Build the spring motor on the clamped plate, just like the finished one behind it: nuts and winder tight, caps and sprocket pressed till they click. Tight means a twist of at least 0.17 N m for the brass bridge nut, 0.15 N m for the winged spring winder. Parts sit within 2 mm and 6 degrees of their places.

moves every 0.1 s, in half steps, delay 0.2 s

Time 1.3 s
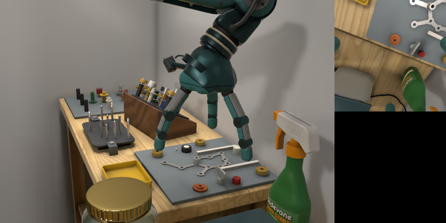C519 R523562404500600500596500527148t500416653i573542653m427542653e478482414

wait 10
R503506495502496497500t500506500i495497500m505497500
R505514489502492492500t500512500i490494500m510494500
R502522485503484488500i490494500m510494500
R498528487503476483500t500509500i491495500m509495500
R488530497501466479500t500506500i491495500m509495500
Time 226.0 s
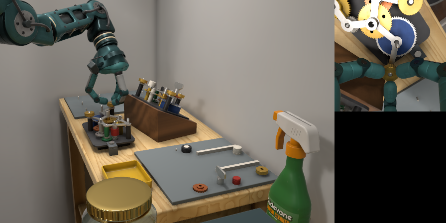C519 R467576495500600500428500570019t500482637i516509638m484509638e422518449

R499502497500444500500t500506499i499499499m505497499
R500504500500484500500
R500504500500532500500t500501499i498499499m502499499
R499506502500570500500t500503497i495497497m505497496
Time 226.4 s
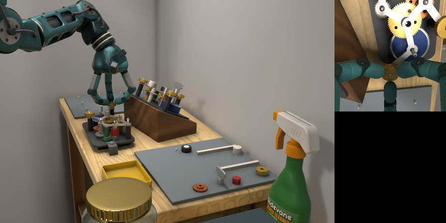C519 R467576495500600500403500522019t500483637i516509637m484509637e418520441

R498504499500592500500t500505496i491495495m508495494
R498502499500590500500i492496495m507496495
R500500500497560501500t500502500i497499499m502499499
R500498500497518501500t500500501i501500500m499500500
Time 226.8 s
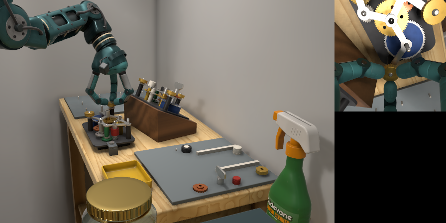C519 R467576495501600501418500557019t500483637i516509637m485509637e421519447

R498498499500468500500t500499500i501501500m498501500
R498498499500430500500t500497500i502501500m497501500
R500500500500412500500t500497500i503502500m497502500
R500500500500414500500t500504500i497498500m503498500
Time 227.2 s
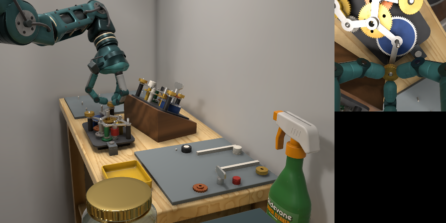C519 R467576495500600500428500570019t500482637i516509637m485509637e422518449

R500502500500444500500t500506500i495497500m505497500
R500504500500484500500t500506499
R500506500500534500500t500500499i498499499m501500499
R500506500500572500500t500503497i496498496m505497496
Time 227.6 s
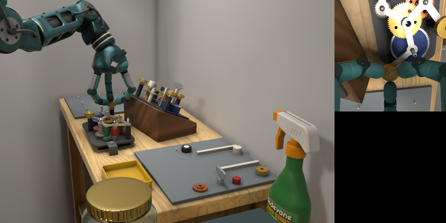C519 R467576495500600500403500522019t500483638i516509637m484509637e418520441

R500506500500592500500t500506496i492496494m508496494
R500504500500590500500t500505497i493496496
R500500500500560500500t500502499i498499499m502499499
R500498500500520500500t500499501i500500501m499500501
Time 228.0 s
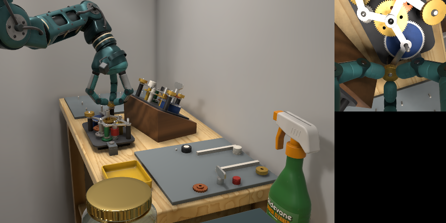C519 R467576495500600500418500557019t500483637i515509637m484509637e421519447

R500498500500470500500t500498500i501501500m498501500
R500498500500430500500t500497500i502501500
R498500499498412499500t500497500i503502500m497502500
R499500497498414499500t500504499i496498499m504498499
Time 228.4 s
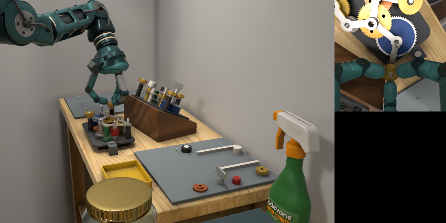C519 R467576495500600501428500570020t500482637i516509637m484509637e422518449

R501502498500444500500t500506499m505497499
R500504500500484500500
R500506500500534500500t500500499i499499499m501499499
R499506502500572500500t500503498i496498497m504497497
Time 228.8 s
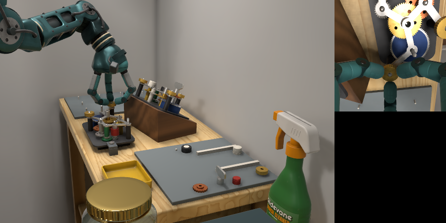C519 R467576495500600500403500522019t500482637i515509637m484509637e418520441

R500506500500590500500t500505496i492496494m508496494
R500502500500588500500t500505497i493496496m507496496
R500500500500560500500t500502499i498499499m502499499
R500498500499520502500t500499500i501500500m499500500
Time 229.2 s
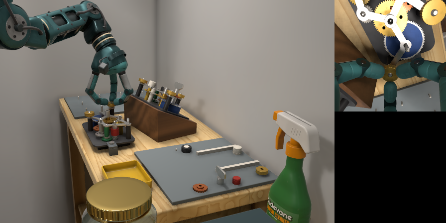C519 R467576495501600500418500557019t500482637i515509637m484509637e421519447

R500498500499470502500i501501500m498501500
R500498500500432500500t500497500i502501500
R498500499498412499500t500497500i503502500m497502500
R499500497498414499500t500503500i497498500m503498500
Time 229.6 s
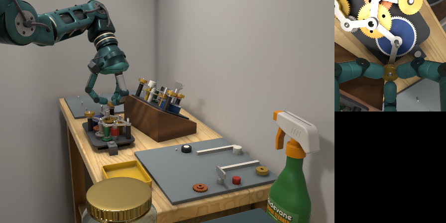C519 R467576495500600500428500570020t500482637i516509637m484509637e422518449

R501502498500444500500t500506500i495497500m505497500
R500504500503484499500i495497500m505497500
R500504500500534500500t500500499m501500499
R500506500500572500500t500503497i496498496m504498496
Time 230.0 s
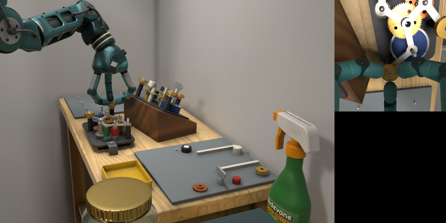C519 R467576495500600500403500522019t500482637i515509637m484509637e418520441

R500506500500590500500t500505496i493496494m508496494
R502504501500588500500i493496495m507496495
R502500501500560500500t500502499i498499499m503499499
R502498501500520500500t500499501i500500501m500500501
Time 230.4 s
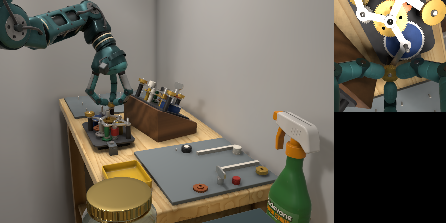C519 R467576495501600501418500557019t500482636i515509637m484509637e421519447

R502498501500470500500t500498501i501501501m499501501
R502498501499432502500t500497501i502501501m498501501
R498500499498412499500t500497500i502501500m497502500
R498500499498414499500t500504499i496498499m504498499
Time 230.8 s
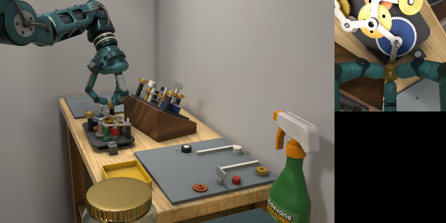C519 R467576495500600501428500569020t500482637i516509638m484509637e422518449

R499502497500444500500t500507499i494497499m506497499
R501504498500484500500t500506499m505497499
R500506500500534500500t500500499i498499498m501499499
R500506500500566500500t500503497i495497495m505497496
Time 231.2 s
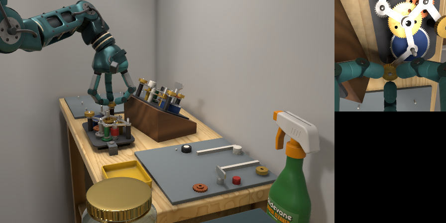C519 R467576495500600500402500522019t500482637i515509638m485509637e418520441

R500506500500554500500t500505496i492495494m508495494
R500504500500526500500t500507496i489494493m510494493
hold
hold
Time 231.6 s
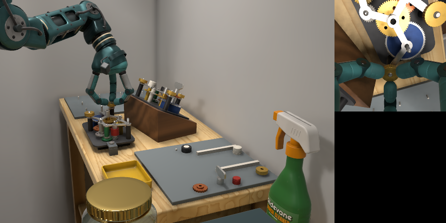C519 R467576495500600500413500549019t500482637i515509637m484509637e420519445

R500504500500538500500
R500504500500568500500t500505497i492495495m508495495
R500500500499558502500t500502499i497498498m503498498
R500498500497520501500t500499500i501500500m499500500
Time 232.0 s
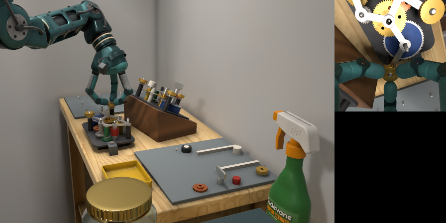C519 R467576495501600501419500558019t500482637i515509637m484509637e421519447

R500498500500470500500t500498500i501501500m499501500
R500498500500430500500t500497500i502501500m498501500
R499500497500412500500t500497500i503502500m497502500
R501500498500414500500t500504500i497498500m503498500
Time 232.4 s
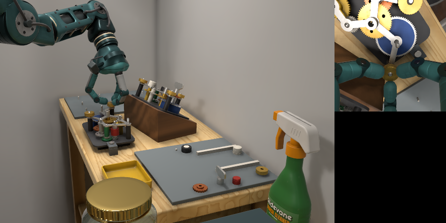C519 R467576495500600500428500570020t500482637i516509637m484509637e422518449

R500502500501444498500t500506500i495497500m505497500
R500504500501484498500
R500506500500534500500t500500499i499499499m501499499
R500506500499572502500t500503497i495497496m504497496
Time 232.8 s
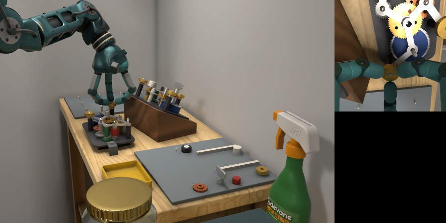C519 R467576495500600500403500522019t500483637i515509637m485509637e418520441

R500506500500590500500t500505496i492495494m508496494
R500504500500588500500i493496495m507496495
R500500500500560500500t500502499i497498499m502499499
R500498500497520501500t500499501i500500501m500500501
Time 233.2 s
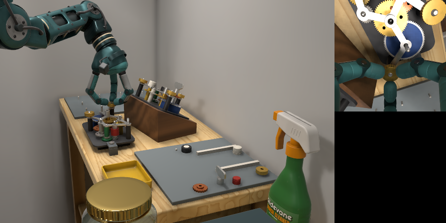C519 R467576495500600501418500557019t500483636i515509637m485509637e421519447

R500498500497470501500t500498501i501501501m499501501
R500500500500432500500t500497500i502501500m498501500
R498500499500412500500t500497500i503502500m497502500
R499500497500414500500t500504499i498499499m504498499
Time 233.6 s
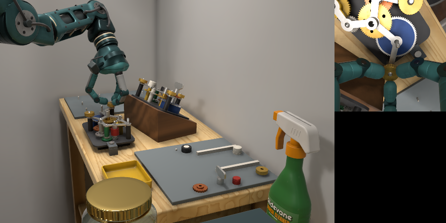C519 R467576495500600500428500570019t500482637i516509638m485509637e423518450

R501502498501444498500t500506499i499499499m505497499
R500504500501484498500
R500504500500532500500t500501499i498499499m502499498
R500506500499570502500t500503497i495497497m506497496
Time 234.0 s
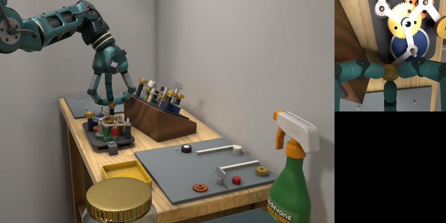C519 R467576495500600500403500523019t500483637i516509637m485509637e418520441

R498504499499592502500t500505496i492495495m508495494
R498502499500590500500i493496495m507496495
R498500499500560500500t500502500i498499499m502499499
R498498499500518500500t500500501i501500500m499500500
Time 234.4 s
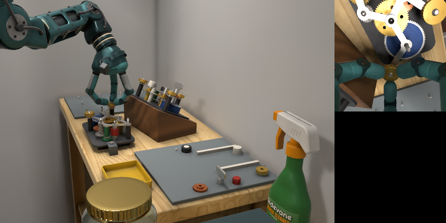C519 R467576495500600500418500557019t500483636i516509637m485509637e421519447

R498498499499468502500t500498500i501501500m499501500
R498498499500430500500t500497500i502501500m498501500
R500500500498412499500t500497500i503502500m497502500
R500500500498414499500t500504500i497498500m503498500
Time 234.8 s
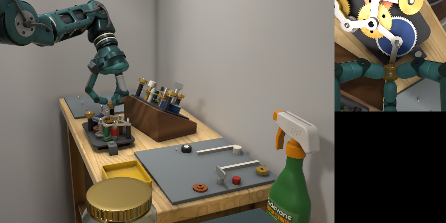C519 R467576495500600500428500570019t500482637i516509636m484509637e422518449

R500502500500444500500t500506500m505497500
R501504498501484498500m505497500
R500504500500534500500t500500499m501500499
R500506500500572500500t500503497i496498497m505497496
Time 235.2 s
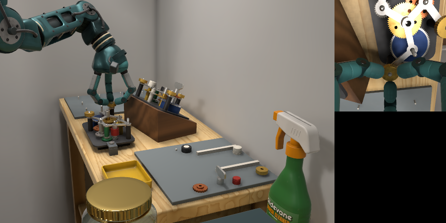C519 R467576495500600500403500522019t500482637i516509637m485509637e418520441

R500506500500590500500t500505496i493496495m508495494
R500502500500588500500m507496496
R500500500500560500500t500502499i498499499m502499499
R500498500500520500500t500499501i500500501m499500501
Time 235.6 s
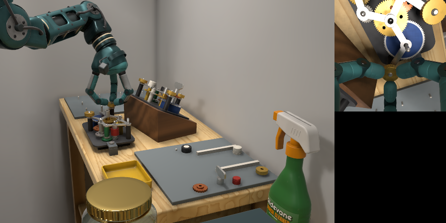C519 R467576495501600500418500557019t500483637i516509637m485509637e421519447

R500498500499468502500t500498500i501501500m499501500
R500498500499430502500t500497500i502501500m498501500
R498500499500412500500t500497500i503502500m497502500
R499500497501414498500t500504499i497498499m504498499
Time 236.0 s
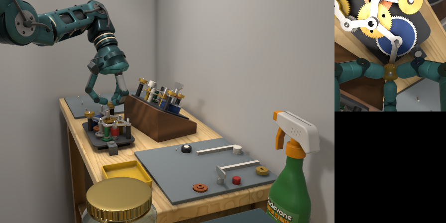C519 R467576495500600500428500570019t500482637i516509637m485509637e422518449

R501502498501444498500t500506499i495497499m505497499
R501504498500484500500
R500504500500534500500t500500499i499500499m501499499
R500506500500572500500t500503498i496498497m505497497
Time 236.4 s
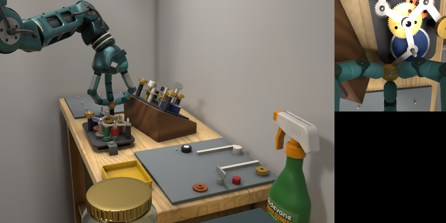C519 R467576495500600500403500522019t500482637i516509637m485509637e418520441

R500506500500592500500t500505496i493496495m508495494
R500502500500588500500t500505497m507496496
R500500500499558502500t500502499i498499499m502499499
R500498500499518502500t500499500i501500500m499500500
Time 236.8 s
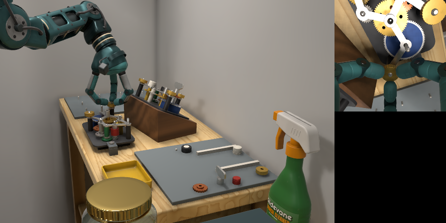C519 R467576495501600501418500558019t500482637i515509637m485509637e421519447

R500498500499470502500t500498500i501501500m498501500
R500498500500432500500t500497500i502501500
R499498497498410499500t500497500i503502500m497502500
R499500497499412497500t500504500i497498500m503498500
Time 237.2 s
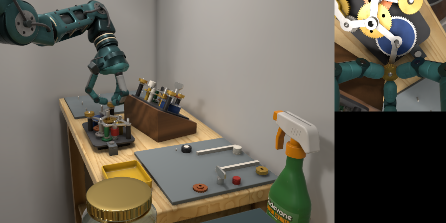C519 R467576495500600500429500570020t500482637i516509637m485509637e423518449

R500502500501444498500t500506500i495497500m505497500
R500504500500484500500i495497500
R500504500500534500500t500500499m501500499
R500506500500572500500t500503497i496498496m505497496
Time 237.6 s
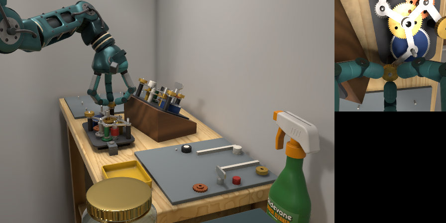C519 R467576495501600500402501522019t500482637i515509637m484509637e418520441

R500506500500592500500t500505496i493496494m508496494
R502504501500590500500i493496495m507496495
R500500500500560500500t500502499i498499499m502499499
R500498500500520500500t500499501i500500501m500500501
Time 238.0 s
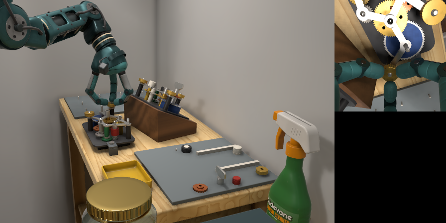C519 R467576495501600500418500557019t500482637i515509637m485509637e421519447

R500498500499470502500t500498501i501501501m499501501
R500498500499430502500t500497500i502501500m498501500
R501500498500410500500t500497500i503502500m497502500
R501500498501414498500t500504499i496498499m504498499
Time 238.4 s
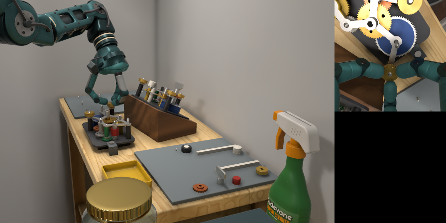C519 R467576495500600500429500570020t500481637i516509638m484509637e422518449

R501502498501446498500t500506499i495497499m505497499
R500504500500484500500
R500504500500532500500t500500499i498499499m502499499
R500506500500572500500t500503497i495497496m505497496
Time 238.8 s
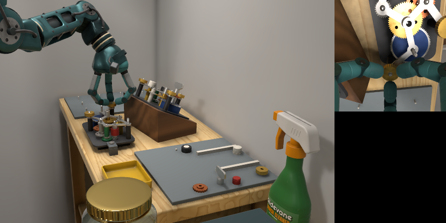C519 R467576495500600500403500522019t500482637i516509637m485509637e418520441

R500506500500592500500t500505496i492495494m508495494
R500504500499590502500i493496495m507496495
R500500500497560501500t500502500i497498499m503498499
R500498500498520499500t500499501i500500501m500500501
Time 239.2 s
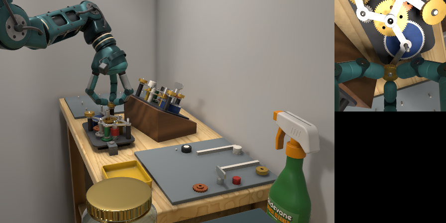C519 R467576495501600501418500557019t500482636i515509637m485509637e421519447

R500498500500470500500t500498500i501501500m499501500
R500500500500430500500t500497500i502501500m498501500
R499500497500412500500t500497500i503502500m497502500
R499500497500414500500i503502500m497502500
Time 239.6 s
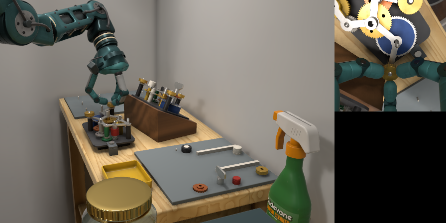C519 R467576495500600500428500570020t500481637i516509638m485509637e422518449

R501500498500444500500
Ri501500499
Rm500500499
hold
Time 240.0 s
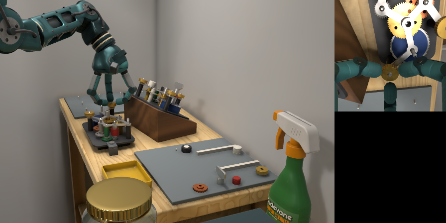C519 R467576495500600500402500522026t500479637i519511637m482511637e418520441

Rt500504500i497498500m503498500
R500502500t500506500i496497500m504497500
R500504500500506500500
R500504500500536500500t500505500i495497500m505497500
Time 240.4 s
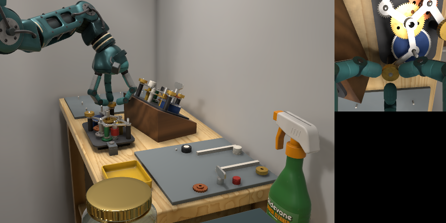C519 R467576495500600500402500521026t500479637i518511637m482511637e418520441

R498502499500570500500t500500499i498499499m502499499
R498504499500590500500t500503497i495497496m505497496
R500504500500588500500t500502498i496498497m504498497
R500500500497558501500t500501500i499499500m501499500
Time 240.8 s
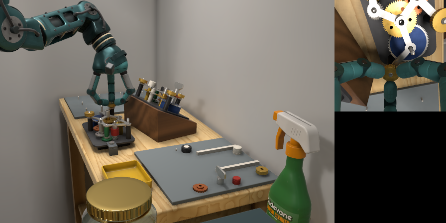C519 R467576495500600501410500544019t500483638i516509638m484509638e420519444

R500498500497518501500t500500501i500500501m500500501
R500498500499468502500t500499501i501501501m499501501
R500498500500430500500t500498500i502501500m498501500
R500498500500410500500t500496500i503502500m497502500
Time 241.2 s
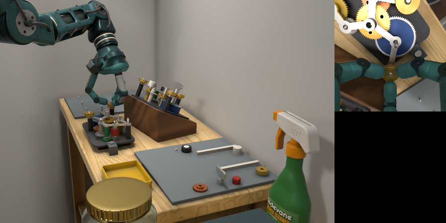C519 R467576495500600500435501576019t500482637i516509637m484509637e423517451

R498500499500412500500t500504499i496498499m504498499
R498502499501444498500t500506499i495497499m505497499
R500504500501484498500
R500506500500534500500t500501499i499499499m501499499
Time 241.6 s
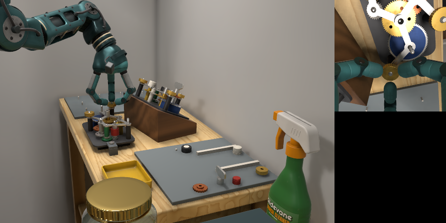C519 R467576495500600500405500530023t500480637i518510637m483510637e419520443

R500506500500572500500t500503497i496497496m505497496
R500506500500590500500t500505496i492496494m508495494
R500504500500590500500i493496496
R500500500499560502500t500502499i497499499m503499499
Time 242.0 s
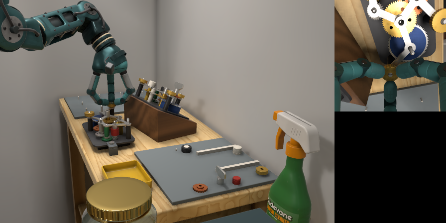C519 R467576495501600500410501543019t500483637i515509637m485509637e420519444

R500498500499520502500t500499501i500500501m500500501
R500498500500470500500i501501500m499501500
R500500500500432500500t500497500i502501500m498501500
R498500499500412500500t500497500i503502500m497502500
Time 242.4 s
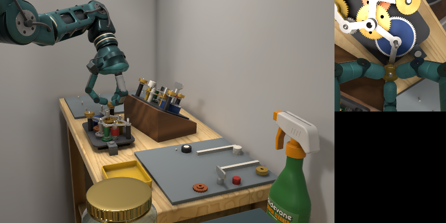C519 R467576495500600500434500575019t500483637i515509637m485509637e423517450

R500500500500412500500t500501499i497498499m504498499
R501502498501444498500t500501499i495497499
R501504498501484498500
R500504500500534500500i499499499m501499499
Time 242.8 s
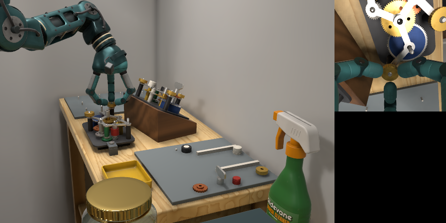C519 R467576495500600500405500530023t500480637i517510637m483510637e419520442

R500504500499572502500t500503499i497498497m504498497
R502504501500592500500t500505497i494497495m507496495
R503502499498588499500t500506497i493496495m508495495
R501500498498558499500t500504498i495497497m505497497
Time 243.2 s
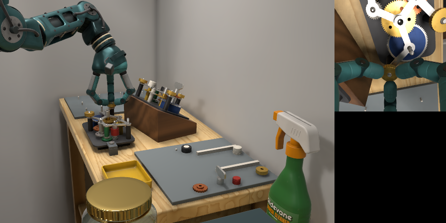C519 R467576495500600501410500543019t500481636i515509637m485509637e420519444

R501498498500518500500t500500499i500500499m500500499
R501498498499470502500t500497500i503502500m497502500
R501498498499430502500i504502500m496502500
R500498500500410500500
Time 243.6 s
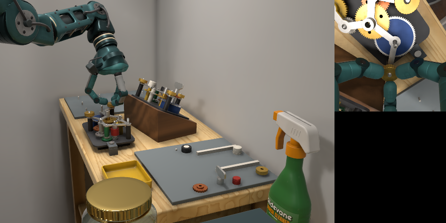C519 R467576495501600500434500575019t500482636i515509636m485509637e423517450

R500498500501414498500t500503500i498499500m503499500
R500502500501444498500t500506500i496498500
R500504500500484500500
R500504500500534500500t500504500i496498500m504498500
